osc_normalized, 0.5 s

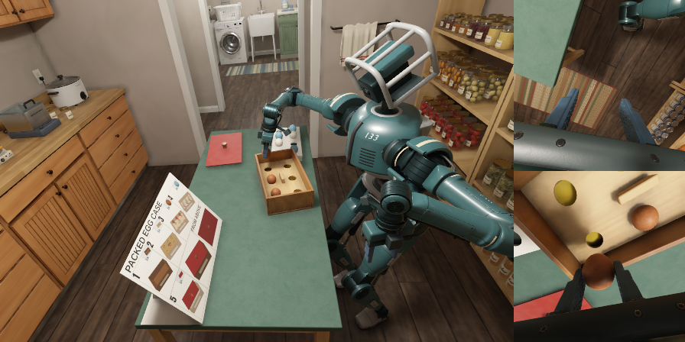R 398 -306 143, 19 -9 -98, 41 91 0, 41. L 290 380 179, 0 0 -100, -99 15 0, 60. Base. Camera 685 765 839, -17 -79 -58, -95 29 -10

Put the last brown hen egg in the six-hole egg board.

[-0.019, -0.019, -0.416, 0.000, 0.000, 0.000, 0.28, 0.000, 0.000, 0.000, 0.000, 0.000, 0.000, -0.08, 0.000, 0.000, 0.000]
